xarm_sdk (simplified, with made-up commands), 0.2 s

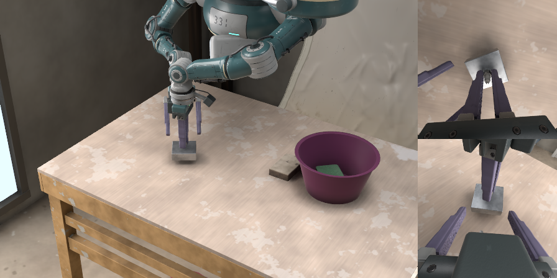R 270 -61 58, 60 48 -65, 62 -78 0, 80. L 315 -27 55, 0 0 -100, 94 34 0, 14. Camera 1592 955 1074, -69 -49 -53, -57 82 -1
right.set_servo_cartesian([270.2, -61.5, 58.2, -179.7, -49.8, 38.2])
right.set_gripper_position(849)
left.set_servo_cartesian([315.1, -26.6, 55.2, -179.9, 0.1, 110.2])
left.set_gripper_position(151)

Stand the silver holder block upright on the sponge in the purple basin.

right.set_servo_cartesian([265.6, -65.3, 58.7, -179.8, -49.8, 38.2])
right.set_gripper_position(850)
left.set_servo_cartesian([316.1, -26.0, 67.1, -179.9, 0.0, 110.2])
left.set_gripper_position(1)
